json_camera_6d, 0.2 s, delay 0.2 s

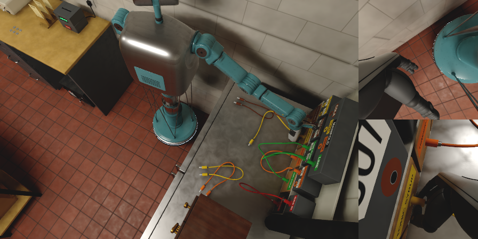R 690 90 1204, 79 5 61, -40 80 45, 6, tips 14 33 105, 18 61 110, 6 46 61. L -237 -298 1899, -24 91 35, -16 32 -94, 96, tips 15 12 123, 21 -106 124, 4 -106 125. Base. Camera 2282, -5 -39 -92
{"right": {"position": [0.690, 0.090, 1.204], "rotation": [0.465, 0.601, -0.650, -0.401, 0.798, 0.450], "gripper": 0.006, "thumb": [0.014, 0.033, 0.105], "index": [0.018, 0.061, 0.110], "middle": [0.006, 0.046, 0.061]}, "left": {"position": [-0.237, -0.298, 1.899], "rotation": [0.958, 0.280, -0.064, -0.155, 0.317, -0.936], "gripper": 0.096, "thumb": [0.015, 0.012, 0.123], "index": [0.021, -0.106, 0.124], "middle": [0.004, -0.106, 0.125]}, "base": [0.000, 0.000, 0.000]}

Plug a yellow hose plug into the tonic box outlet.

{"right": {"position": [0.690, 0.090, 1.204], "rotation": [0.465, 0.601, -0.650, -0.400, 0.798, 0.451], "gripper": 0.012, "thumb": [0.017, 0.028, 0.106], "index": [0.017, 0.066, 0.108], "middle": [0.007, 0.044, 0.071]}, "left": {"position": [-0.237, -0.298, 1.899], "rotation": [0.958, 0.280, -0.064, -0.155, 0.317, -0.936], "gripper": 0.096, "thumb": [0.015, 0.012, 0.123], "index": [0.021, -0.106, 0.124], "middle": [0.004, -0.106, 0.125]}, "base": [0.000, 0.000, 0.000]}
